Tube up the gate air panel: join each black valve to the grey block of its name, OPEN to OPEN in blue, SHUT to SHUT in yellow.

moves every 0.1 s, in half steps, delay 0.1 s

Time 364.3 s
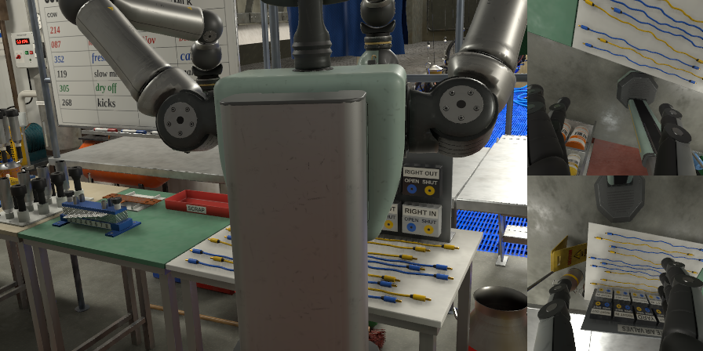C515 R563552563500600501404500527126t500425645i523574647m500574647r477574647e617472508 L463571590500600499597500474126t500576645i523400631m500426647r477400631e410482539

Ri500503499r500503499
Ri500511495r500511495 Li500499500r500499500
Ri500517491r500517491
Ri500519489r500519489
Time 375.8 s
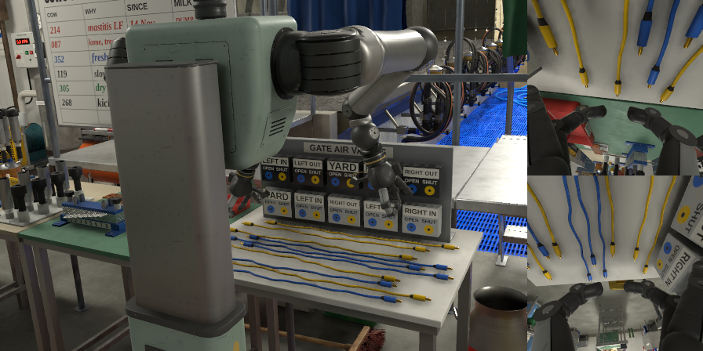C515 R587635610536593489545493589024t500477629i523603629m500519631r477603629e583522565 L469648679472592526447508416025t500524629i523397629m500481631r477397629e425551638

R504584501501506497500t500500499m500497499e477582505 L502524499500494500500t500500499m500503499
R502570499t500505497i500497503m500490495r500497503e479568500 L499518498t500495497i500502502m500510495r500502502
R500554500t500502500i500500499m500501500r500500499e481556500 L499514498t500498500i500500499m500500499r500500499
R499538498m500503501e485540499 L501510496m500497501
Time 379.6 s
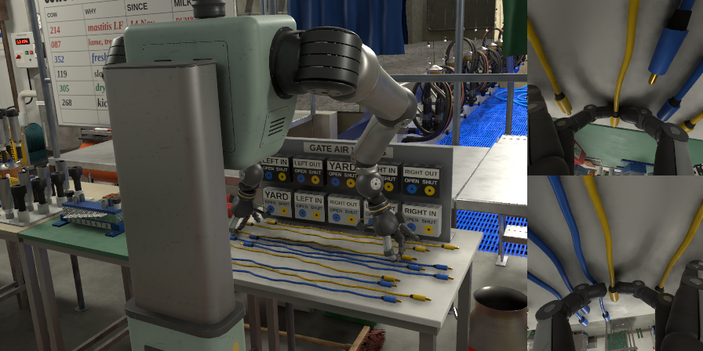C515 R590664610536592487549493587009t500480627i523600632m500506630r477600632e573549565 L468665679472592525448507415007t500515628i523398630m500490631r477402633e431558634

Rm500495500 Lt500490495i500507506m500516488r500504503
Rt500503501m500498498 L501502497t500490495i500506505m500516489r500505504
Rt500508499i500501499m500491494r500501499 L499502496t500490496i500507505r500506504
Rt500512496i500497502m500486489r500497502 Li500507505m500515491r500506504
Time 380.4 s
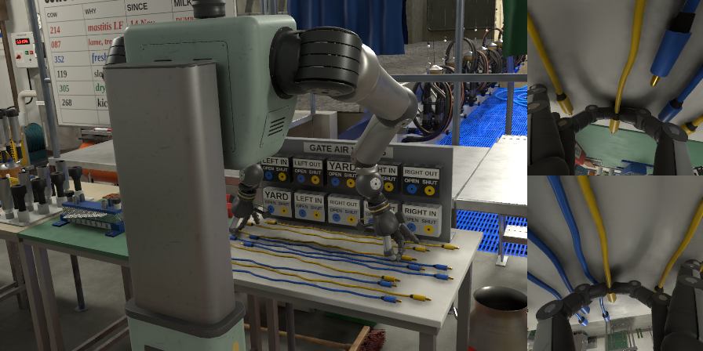C515 R590664610537592488549492587004t500481628i523595635m500503631r477591639e573549565 L468665679472592526448509415003t500513627i523404635m500493629r477413641e430558634

Rt500514495m500482487r500499501 Lr500504502
R501512496
Lr500504502
R501514496
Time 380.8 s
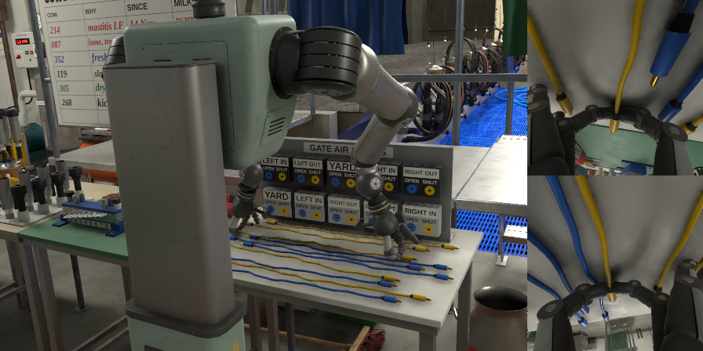C515 R590664610537592488549491586004t500482628i523593637m500503631r477589640e573549565 L468665679472592526448509415002t500513627i523404635m500493629r477417643e431558634

Rt500514494i500495503m500481486r500499500
Lr500503501
hold
hold
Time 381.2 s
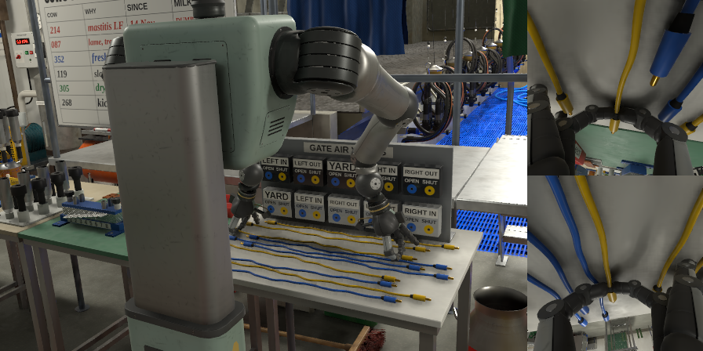C515 R590664610537592489549491586004t500482628i523593637m500503631r477584643e573549565 L468665679472592526448509415002t500513627i523404635m500493629r477421645e431558634

Rt500516492i500496503m500478482r500505497 L499504496t500488493m500520487
R501516496t500523486i500497502m500469470r500507496 L499506496t500481487m500529476r500499499
Rt500525483m500467465r500506496 Lt500479484m500532471
Ri500496503m500467464r500503498 Lr500501500
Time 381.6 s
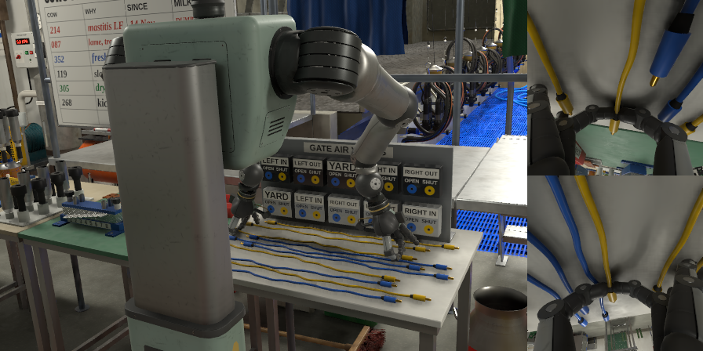C515 R590664610537592489549491586003t500482628i523593637m500503632r477588641e573549565 L468665679472592526448509415001t500512627i523404635m500493629r477421644e431558634

Rt500526482m500466463 Lt500479485
hold
Lm500532471
hold
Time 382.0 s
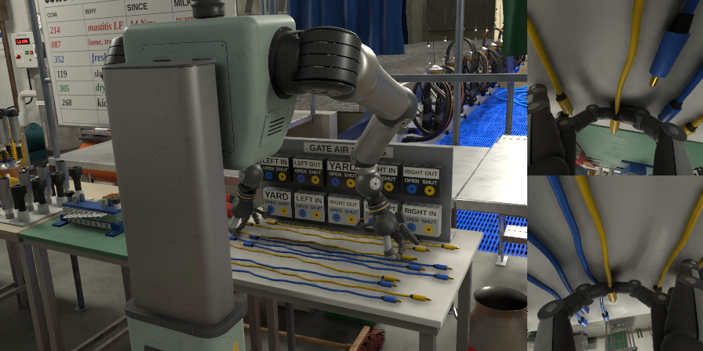C515 R590664610537592488549491586003t500482628i523594637m500503632r477587641e573549565 L468665679473592526448509415001t500512627i523404635m500493629r477422644e431558634

Rt500525484i500498501m500466464
R499512496t500521488i500501499m500474475r500504497
R499508496t500510495i500504497m500493491r500508494
Rt500502500i500508493m500510498r500514489
Rt500500501m500512498
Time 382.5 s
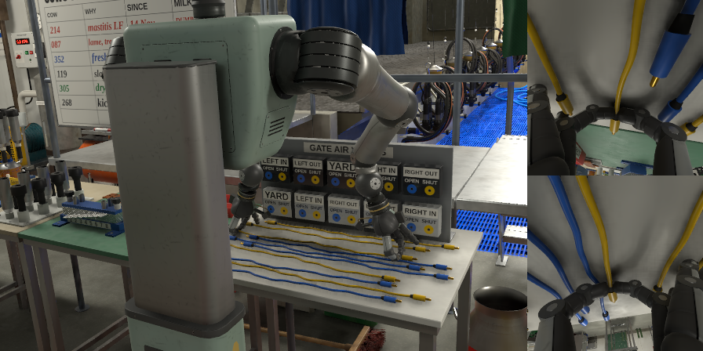C515 R589664610537592488550492586004t500484628i523596635m500506630r477590639e573549565 L468665679472592526448509415001t500512627i523404635m500493629r477422644e430558634

Ri500506494m500513500
Ri500506494m500507501
Ri500507494m500502501r500506495
hold
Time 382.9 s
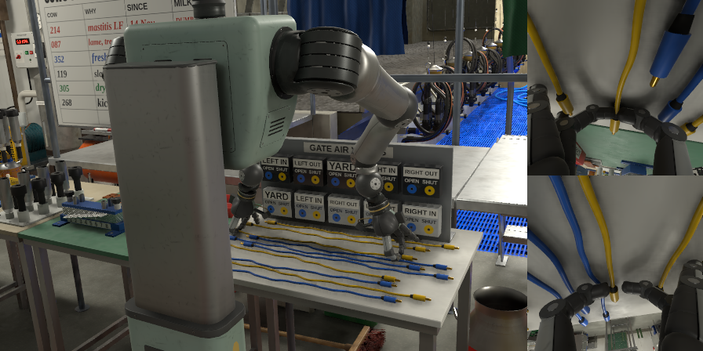C515 R589664610536592487549492587015t500484628i523599632m500516630r477598633e573549565 L468665679473592526448509415001t500512627i523404635m500493629r477422644e430558634

R499508498t500502502i500504496
R499510498t500505501i500501499m500496500
R500512500t500499501m500495500
Rm500495500
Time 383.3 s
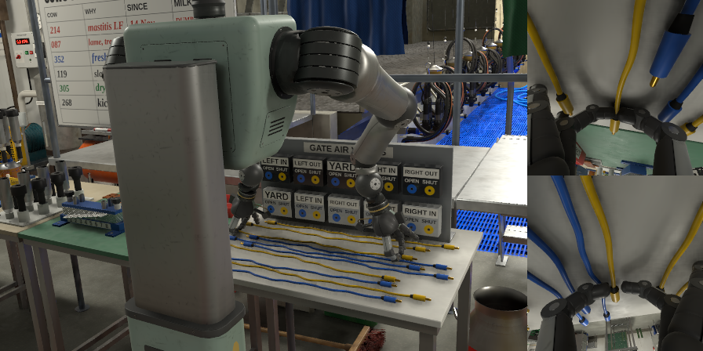C515 R589664609536592487549493587010t500486627i523603629m500513631r477602630e573549565 L468665679473592526448509415001t500512627i523404635m500493629r477422644e430558634

R501512502t500498502m500495500
R500512500t500498502m500495500
Rm500495500
R500512500m500495500
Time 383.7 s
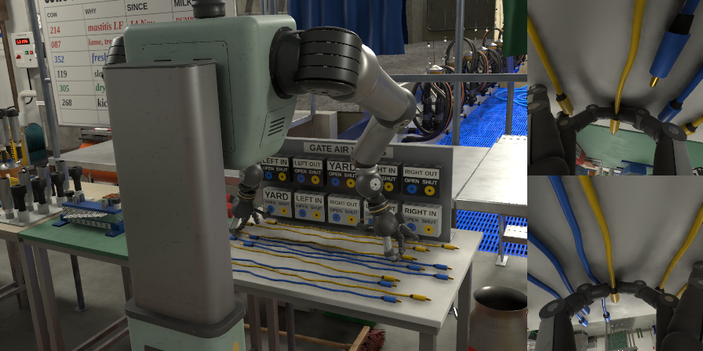C515 R590664610536592487549493587006t500484626i523603629m500508631r477602630e572549565 L468665679473592526448509415001t500512627i523404635m500493629r477422644e430558634

Rm500495500
Rm500499500
Rt500504501i500497502m500493495r500499501
Rt500509498i500495504m500485489r500496503
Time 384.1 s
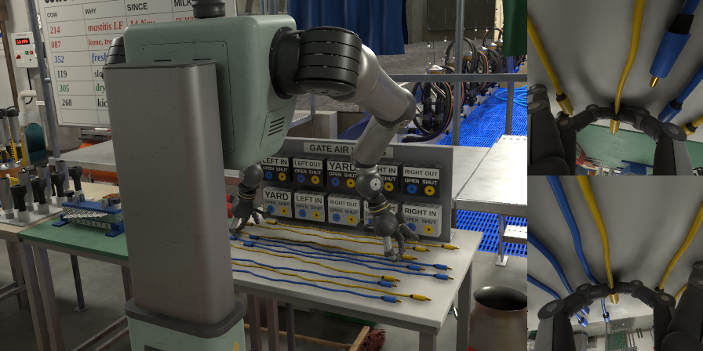C515 R590665610536592487549493587004t500483626i523602630m500505631r477602630e572549565 L468665679473592526448509415001t500512627i523404635m500493629r477422644e430558634

R497514499t500516492i500494505m500476479r500494505
Rt500522487i500494505m500468468r500493505
Rt500522487i500494505r500494505
Rm500469469r500494505
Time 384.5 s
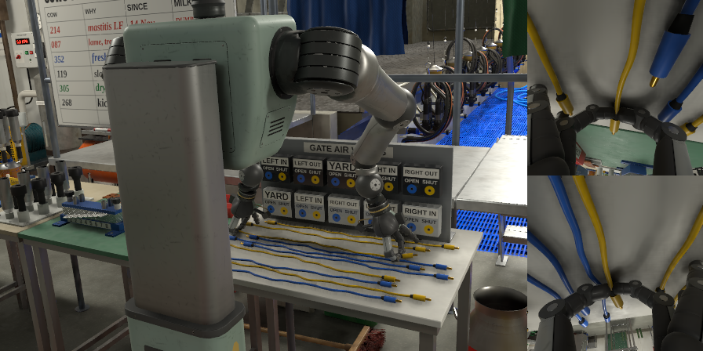C515 R589665610536592487549492587001t500485625i523600632m500504630r477595635e572550565 L468665679473592526448509415001t500512627i523404635m500493629r477422644e430558634

Rt500522488i500494505r500493504
R500512500500502500500t500522487r500494504
Ri500494505m500468468
Rt500522486i500494505m500467467r500493504
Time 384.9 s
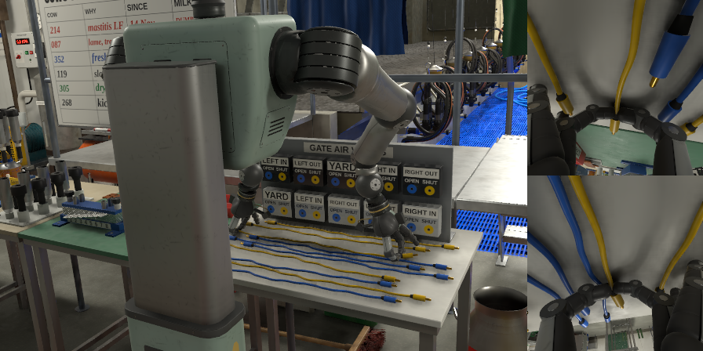C515 R589665610536592487550492586000t500486626i523599633m500504630r477589640e572550565 L468665679473592526448509415001t500512627i523404635m500493629r477422644e431558634

Ri500493505r500494503
Ri500492506
R499514498r500496502
Rt500523486i500494505r500496502
